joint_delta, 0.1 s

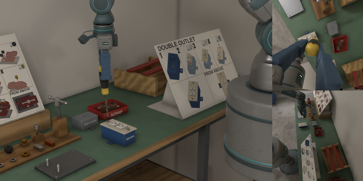R joints -44 32 100 -3 48 168, 436 386 1086, 3 -2 -100, 85 -53 3, 31. Torso joints 305. Base. Camera -756 1248 1555, 72 -60 -34, -65 -76 -1

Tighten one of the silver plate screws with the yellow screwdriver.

R500500504502492498470 B500500500
